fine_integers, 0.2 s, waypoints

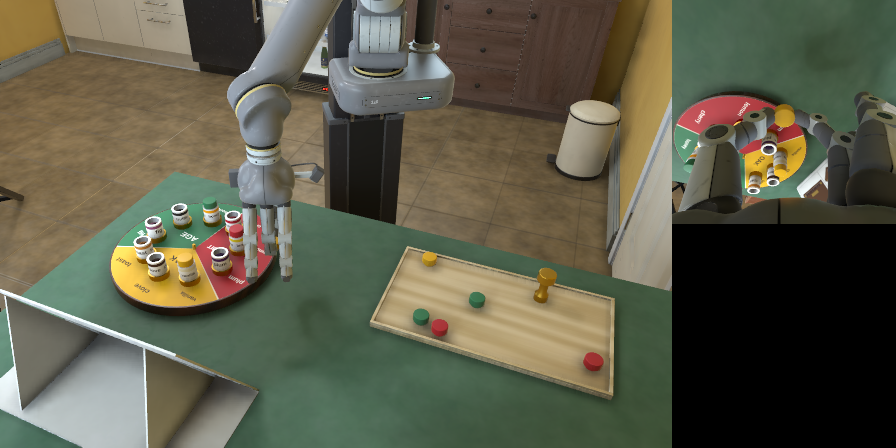R 534 -319 120, 5 -1 -100, 99 -13 5, 21, tips 0 -23 174, 30 99 175, 0 21 176, -30 106 172. Base. Camera 1351 -338 769, -78 14 -60, 18 98 -1
53403,-31850,11966,23391,20424,520,2093,0,-2276,17420,3034,9944,17486,0,2147,17632,-3035,10585,17172,0,0,0

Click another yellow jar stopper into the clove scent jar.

52356,-37120,11935,23686,20042,450,615,0,1395,15429,3034,9923,17499,0,-3224,14100,-3034,10784,17052,-16,-1,1
